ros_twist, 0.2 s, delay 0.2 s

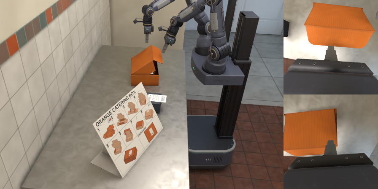R 515 -98 241, 0 0 -100, 1 -100 0, 0. L 401 31 222, 34 0 -94, 1 -100 0, 0. Base. Camera 592 1837 1046, -2 -83 -55, -100 1 2

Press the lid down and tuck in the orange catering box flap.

right_twist: {linear: {x: -0.054, y: 0.002, z: -0.085}, angular: {x: 0.00, y: 0.00, z: 0.00}}
right_gripper: {position: 0.000}
left_twist: {linear: {x: 0.017, y: 0.002, z: -0.105}, angular: {x: 0.00, y: 0.00, z: 0.00}}
left_gripper: {position: 0.000}
cmd_vel: {linear: {x: 0.000, y: 0.000}, angular: {z: 0.00}}
